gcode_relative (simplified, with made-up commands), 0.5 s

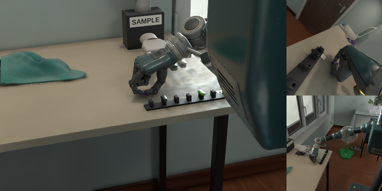R 574 135 2, 4 34 -94, -24 92 32, 0, tips 17 35 106, 19 56 107, 6 44 65, -9 41 58, -21 40 53. Base. Camera -444 301 534, 88 -15 -46, -17 -98 -2

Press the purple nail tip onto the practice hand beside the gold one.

G91 G1 X-0.2 Y-0.1 Z0.8
M100 (thumb) 1.5 7.9 -3.1
M100 (index) 1.4 -6.5 -2.4
M100 (middle) 0.1 1.9 -1.6
M100 (ring) -0.9 0.7 -0.7
M100 (little) -0.4 1.2 -1.1
